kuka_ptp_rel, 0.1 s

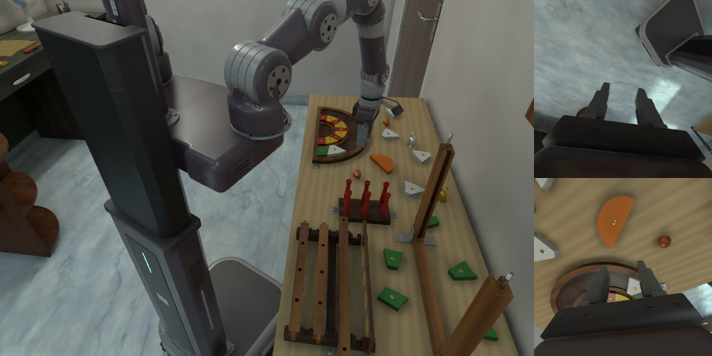R joints 8 69 -3 91 1 23 -107, 499 -253 87, -1 0 -100, -99 -14 1, 50. L joints 65 25 36 128 0 -9 65, 151 384 151, 0 0 -100, -76 -65 0, 47. Torso joints 796. Base. Camera -438 -603 745, 59 48 -65, 60 -80 -4

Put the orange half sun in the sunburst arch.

R: PTP_REL {A1 1.71, A2 0.79, A3 -0.35, A4 -1.88, A5 -0.14, A6 1.27, A7 5.88}
